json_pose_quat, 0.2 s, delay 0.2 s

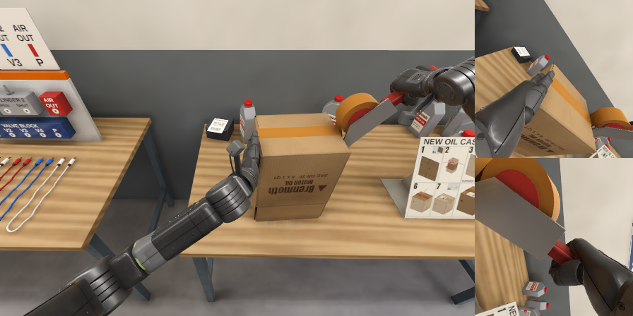R 632 -477 1170, 40 -56 -72, 88 44 15, 0, tips 21 60 107, 20 39 76, 6 38 66, -9 34 62, -23 33 60. L 512 -115 1087, 41 -90 -11, -87 -43 23, 30, tips 56 -104 75, 27 -144 97, 4 -154 102, -18 -144 98, -40 -122 87. Base. Head 0 43. Camera 75 -3 1482, 72 0 -69, 0 -100 0
{"right": {"position": [0.632, -0.477, 1.170], "rotation": [0.348, 0.512, 0.774, -0.132], "gripper": 0.000, "thumb": [0.021, 0.060, 0.107], "index": [0.020, 0.039, 0.076], "middle": [0.006, 0.038, 0.066], "ring": [-0.009, 0.034, 0.062], "little": [-0.023, 0.033, 0.060]}, "left": {"position": [0.512, -0.115, 1.087], "rotation": [0.425, 0.670, -0.325, 0.515], "gripper": 0.030, "thumb": [0.056, -0.104, 0.075], "index": [0.027, -0.144, 0.097], "middle": [0.004, -0.154, 0.102], "ring": [-0.018, -0.144, 0.098], "little": [-0.040, -0.122, 0.087]}, "base": [0.000, 0.000, 0.000], "head": [-0.001, 0.759]}

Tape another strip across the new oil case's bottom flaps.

{"right": {"position": [0.634, -0.480, 1.193], "rotation": [0.373, 0.495, 0.766, -0.169], "thumb": [0.025, 0.078, 0.094], "index": [0.019, 0.033, 0.073], "middle": [0.007, 0.040, 0.058], "ring": [-0.008, 0.037, 0.052], "little": [-0.021, 0.035, 0.056]}, "left": {"position": [0.510, -0.111, 1.088], "rotation": [0.437, 0.663, -0.330, 0.511], "gripper": 0.026, "index": [0.026, -0.142, 0.099], "middle": [0.005, -0.151, 0.105], "ring": [-0.019, -0.141, 0.102], "little": [-0.040, -0.123, 0.085]}, "head": [-0.004, 0.759]}
